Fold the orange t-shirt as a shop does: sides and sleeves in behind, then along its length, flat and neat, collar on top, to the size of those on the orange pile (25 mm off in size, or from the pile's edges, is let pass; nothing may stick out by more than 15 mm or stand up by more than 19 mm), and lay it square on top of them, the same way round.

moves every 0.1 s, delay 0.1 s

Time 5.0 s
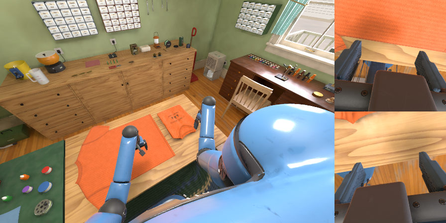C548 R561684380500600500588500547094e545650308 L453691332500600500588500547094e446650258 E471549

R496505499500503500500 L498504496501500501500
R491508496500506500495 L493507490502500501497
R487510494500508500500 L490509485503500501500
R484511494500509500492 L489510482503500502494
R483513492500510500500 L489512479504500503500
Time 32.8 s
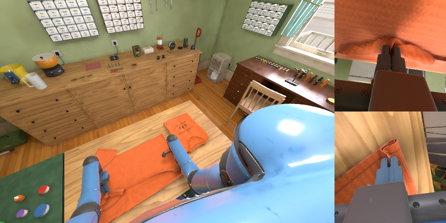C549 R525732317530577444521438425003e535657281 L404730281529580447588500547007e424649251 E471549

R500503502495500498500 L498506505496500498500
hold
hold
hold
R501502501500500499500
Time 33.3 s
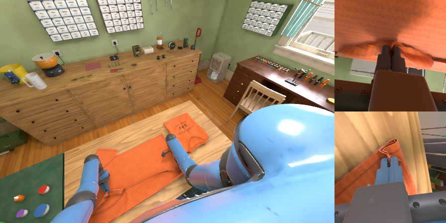C549 R525732317532573440519433428003e532655287 L404731282530576443588500547007e419643259 E471549

hold
L499504503
hold
hold
L499503503
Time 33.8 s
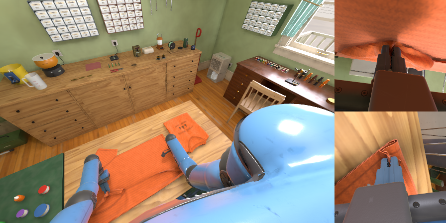C549 R525732317532573440518433428003e532655287 L404731282530576443588500547007e419643260 E471549

hold
L499503502
hold
hold
R500501501501500501514 L499503503500500500511
R500500500502500502500 L499503503500500500526
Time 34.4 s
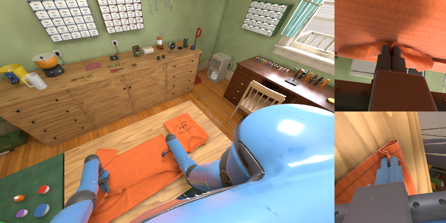C549 R525732317532573440519433428003e532655287 L404731282530577443588500547007e419642260 E471549

R501500500502500501500
R501500501502500501521 L499503503501500501537
R500500501502500501500
R500500501502500501504 L499502503500500500523
R499501502503500502500 L499502503500500500500
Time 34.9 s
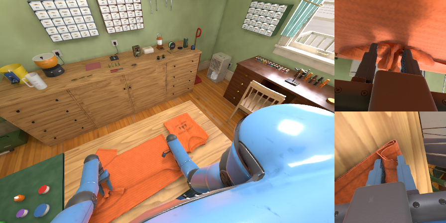C549 R525731317530577444520437425028e534656283 L403731283530577444588500547049e419643259 E471549

R499502503503500502500 L498503504501500501504
R499502504503499502500 L497503506504500502500
R497502507504498503505 L496502509505500503504
R495502510504498504500 L495502511506500503500
R494502512504498504500 L494502512506500503500
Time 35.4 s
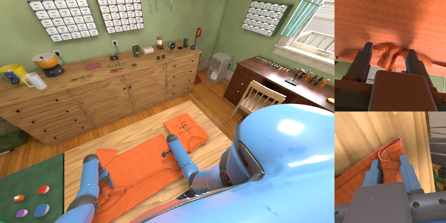C549 R524731319527582450525444421033e535657280 L402731285527582449588500547059e421645257 E471549

R494502514504498504500 L494501513506500503500
R493503514504498504503 L493501515506500504500
R493502514505498504500 L493501515506500504500
R493500514505498504500 L493500514507500504500
R493499515505498504500 L493498514507500504500
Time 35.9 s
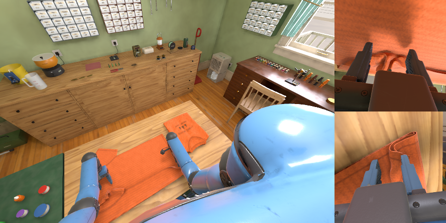C549 R520731325523588458532453418036e535657280 L398731292522589460588500547059e422646254 E471549

R492497516505498504500 L492497515508500504500
R492495517506497505500 L492497516508500504500
R491494517506497505504 L492496516507500504500
R491494517505498504500 L491494518507500505500
R491493518505498504500 L492495517507500504500
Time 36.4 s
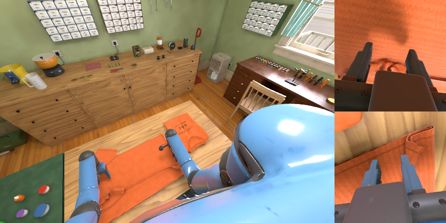C549 R515727334517594469539465415036e535657281 L394727300514595473588500547059e424648252 E471549

R495496512503498503500 L495498511504500502500
hold
hold
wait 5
L500501501
R500502501
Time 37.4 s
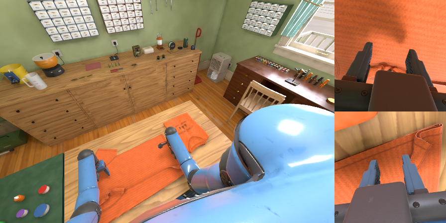C549 R514725338514595473542469415040e534657282 L392726303512597478588500547059e424649251 E471549

hold
hold
R503502494500502499490 L508500493
R506502487500503498482 L515498484499500499500
R507502484500504499500 L518497481498500499500
R507501485500504499477 L517498482498500499497
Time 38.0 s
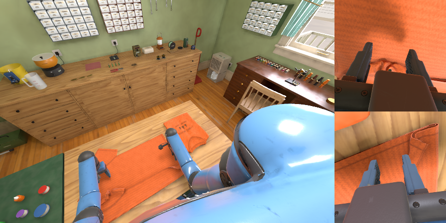C549 R515726334515595472539469414038e536657278 L396725299512597478588500547059e428651246 E471549

R507502486500504498500 L516499483498500499500
R506502487500504498494 L514500484498500499500
R506502488500504499500 L513501485498500499500
R506502488500504499500 L513501486498500499500
R506502488500504498500 L513500486498500499500
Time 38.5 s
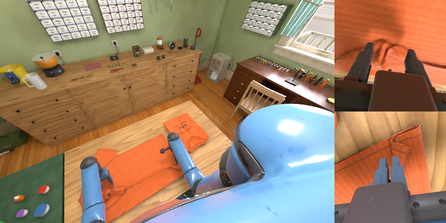C549 R518725326515595472532468411008e539658271 L404724289513596475588500547056e434655236 E471549

R506502489499504498491 L512500486498500499500
R505502490499504499500 L511501487498500499500
R505502490500504499500 L510502487498500499500
R505502491500504498500 L509502488498500499500
R505502492500503498500 L508502489498500499500
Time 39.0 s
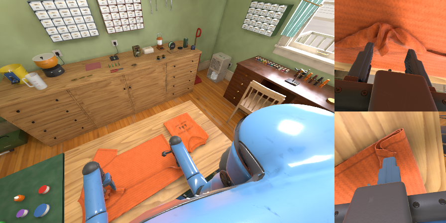C549 R521726319516594470524467409000e541658265 L410723281515595472588500547056e438657229 E471549

R505502492500502499500 L507502490
R505503491 L507504489
R505505492 L506506489
R505507492 L506508490
R504508493 L505509492
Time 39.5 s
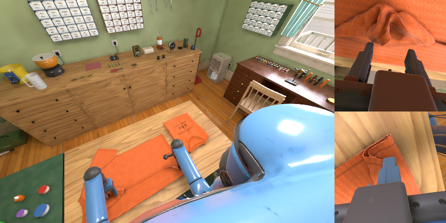C549 R524726314516594470520467408000e543657260 L414724274516594470588500547056e442658223 E471549

R503508495 L505510493
R503508496 L503510495
R502508498 L502509498
R501508500 L501509500
R500508502 L500510501
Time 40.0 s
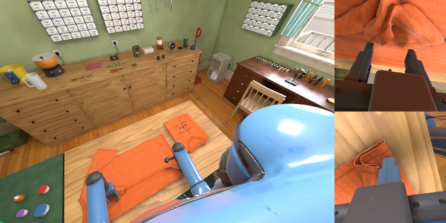C549 R526730311516594470520467408000e544657257 L416729270516594470588500547056e443658220 E471549

R500508503 L500510502
R500509503 L499509503
R500508504 L499508503
R500506505 L499506504
R500504505 L499504505
